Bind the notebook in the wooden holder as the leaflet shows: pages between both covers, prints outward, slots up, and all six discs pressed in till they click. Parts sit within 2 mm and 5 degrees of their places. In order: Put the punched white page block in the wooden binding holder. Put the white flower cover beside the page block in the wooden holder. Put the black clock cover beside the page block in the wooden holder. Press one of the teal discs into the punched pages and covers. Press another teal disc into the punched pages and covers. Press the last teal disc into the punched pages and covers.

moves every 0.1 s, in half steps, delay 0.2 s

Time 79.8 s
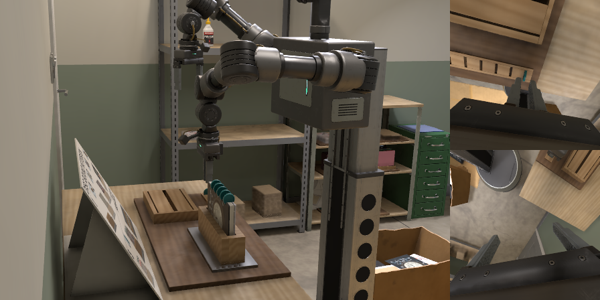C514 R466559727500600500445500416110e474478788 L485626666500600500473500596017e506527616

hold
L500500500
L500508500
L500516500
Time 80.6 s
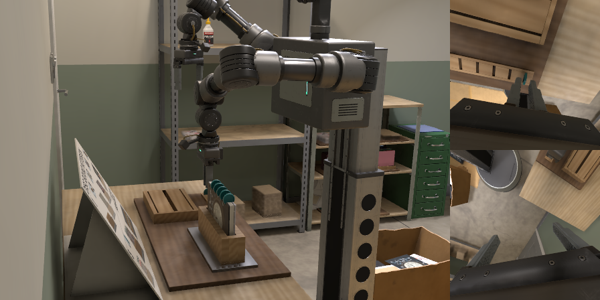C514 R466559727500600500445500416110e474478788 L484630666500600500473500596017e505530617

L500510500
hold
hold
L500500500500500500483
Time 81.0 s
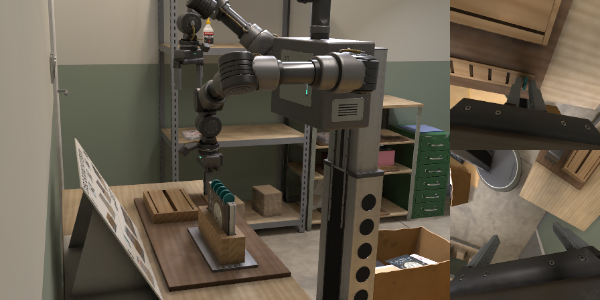C514 R466559727500600500445500416110e474478788 L484634666500600500473500596017e505535617

hold
hold
hold
hold
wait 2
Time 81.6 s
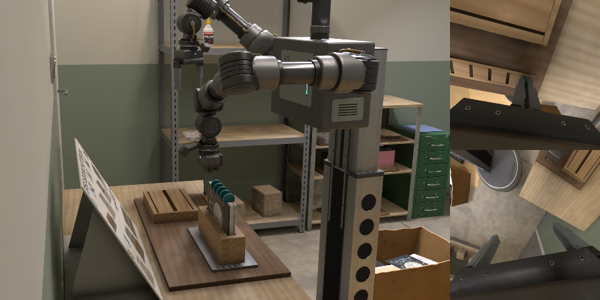C514 R466559727500600500445500416110e474478788 L484634666500600500473500596004e505535617

hold
L502490501
L501476498e501472498
L501454491e506458492
L502438482
L504438455
L505442428
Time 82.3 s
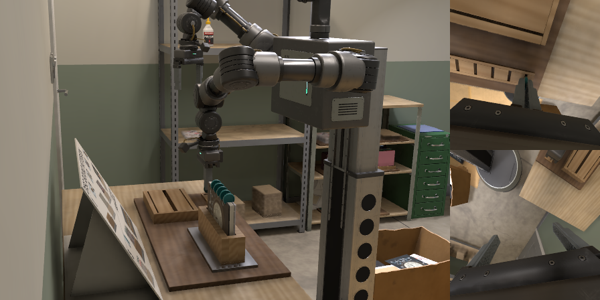C514 R466560727500600500445500416110e474478788 L485628665500600500473500596004e506528615

L506450405
L508452399
L507452396
L506450398
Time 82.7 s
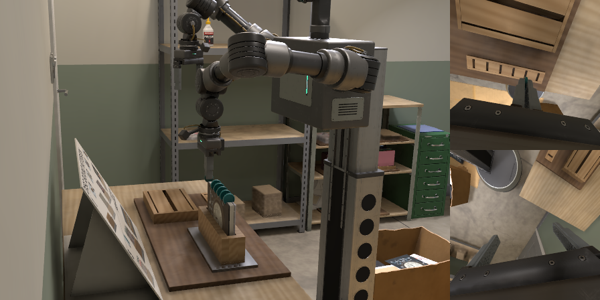C514 R466560727500600500445500416110e474478788 L485618653500600500473500596004e512521605

L507450396e562458436
L509450397
L509450397
L506452398
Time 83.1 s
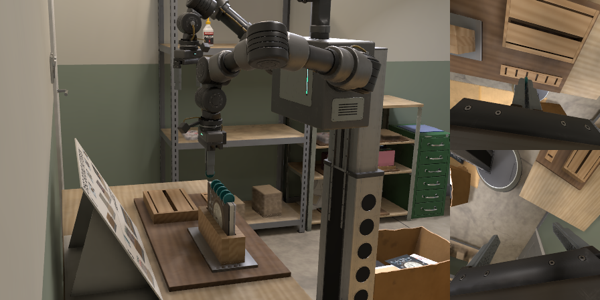C514 R466560727500600500445500416110e474478788 L487608632500600500473500596004e524514591

L504454397
L506458395
L505472392
L503484396e541490475
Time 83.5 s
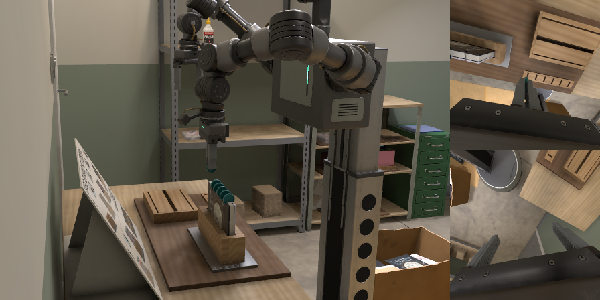C514 R466559727500600500445500416110e474478788 L488598609500600501473499596004e539507578

L502498405
L500504425
L502510451
L503510471
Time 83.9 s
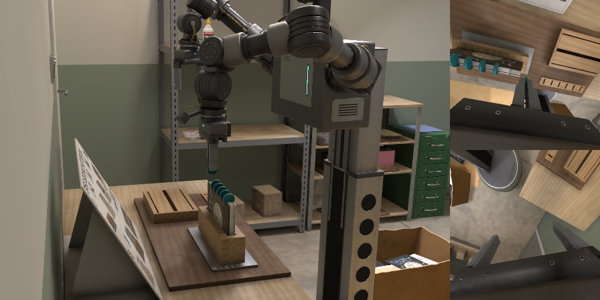C514 R466559727500600500445500416110e474478788 L489595589500600501473499596004e546507574

L503508488
hold
L500500500
hold
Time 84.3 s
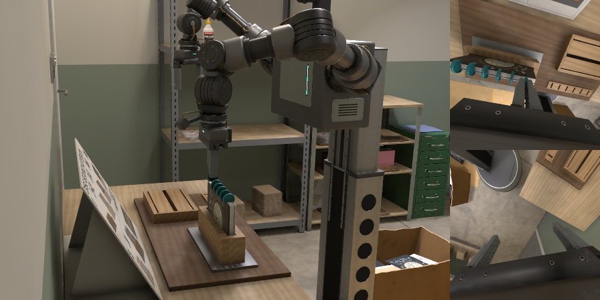C514 R466559727500600500445500416110e474478788 L489597584500600500473500596004e547508573

hold
L500504500
L502508501
L502512501
L500512500
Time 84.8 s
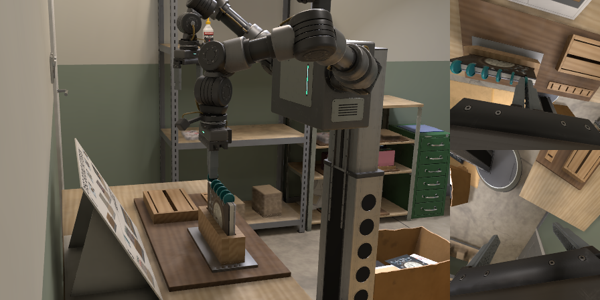C514 R466559727500600500445500416110e474478788 L489597584500600500473500596004e546508573

L500512500
L500512500
L502510501
L500506500
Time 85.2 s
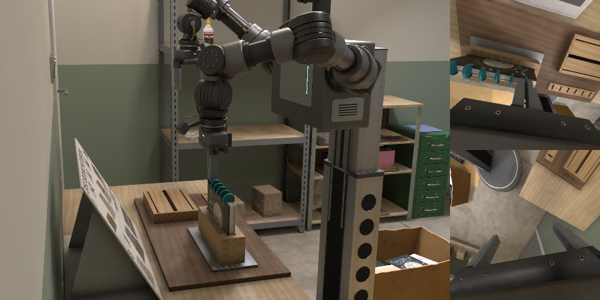C514 R466559727500600500445500416110e474478788 L489600584500600500473500596004e546510573

L500504500
L500504500
hold
hold
L500500500
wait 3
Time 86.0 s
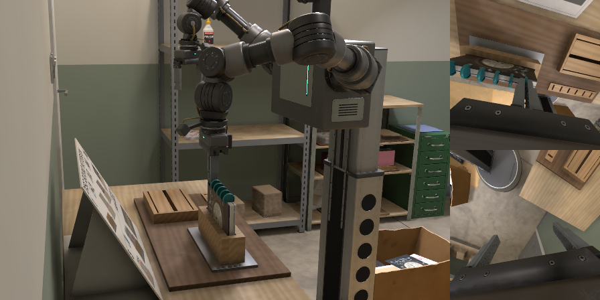C514 R466560727500600500445500416110e474478788 L489600584500600500473500596004e546510573

L500500500500500500515
L500500500500500500510
hold
hold
L500498500
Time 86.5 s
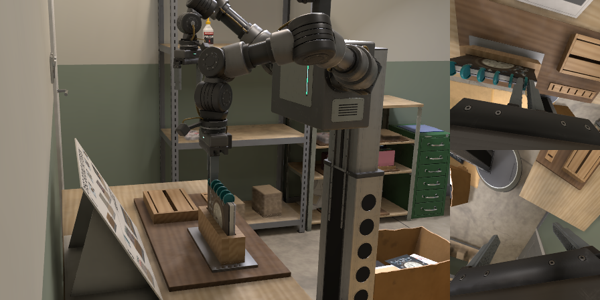C514 R466559727500600500445500416110e474478788 L489600584500600500473500596016e546510573

L500490500
L500474500
L502452504
L507438514500500500540
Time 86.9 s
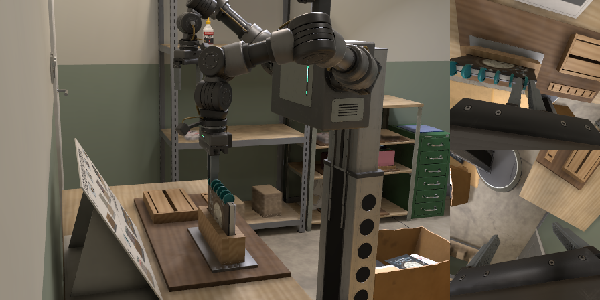C514 R466559727500600500445500416110e474478788 L489598584500600500473500596014e546509573

L515436534499500502540
L527444557500500500540e518448512
L535454574500500500536e516448516
L537462578e512458515
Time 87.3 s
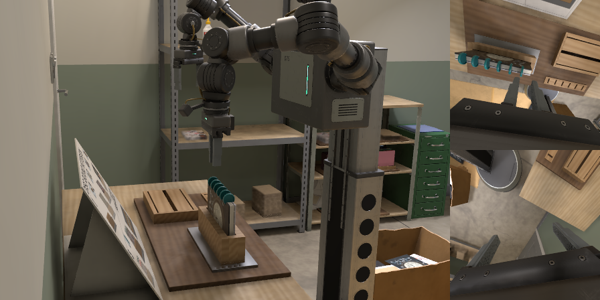C514 R466559727500600500445500416110e474478788 L492586590499600500473500596038e550501574

L534470571e510472509
L526476554501500498500
L517484536
L510492521
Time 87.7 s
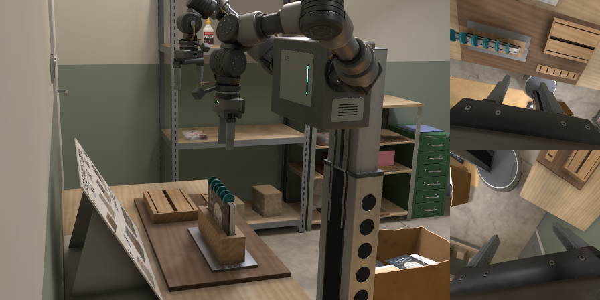C514 R466559727500600500445500416110e474478788 L498580603499600499473500596060e552495576

hold
hold
hold
hold
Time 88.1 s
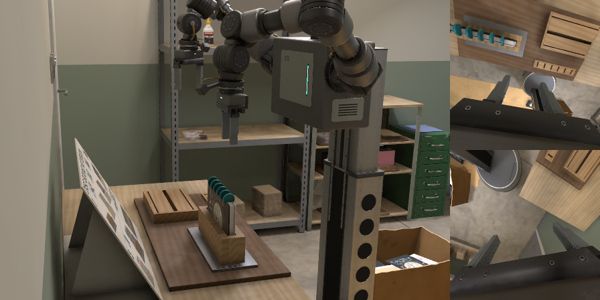C514 R466559727500600500445500416110e474478788 L500579607500600500473500596060e552493577

hold
hold
hold
hold
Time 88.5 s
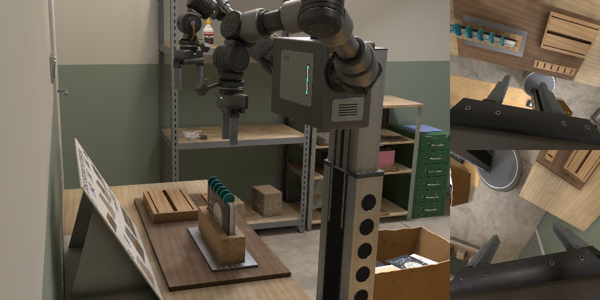C514 R466559727500600500445500416110e474478788 L500579607500600500473500596060e552493577

hold
hold
hold
hold
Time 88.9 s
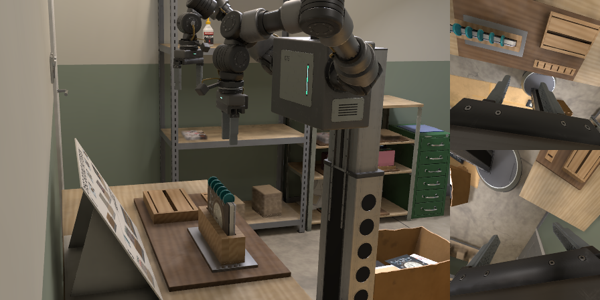C514 R466559727500600500445500416110e474478788 L500579607500600500473500596060e552493577

done
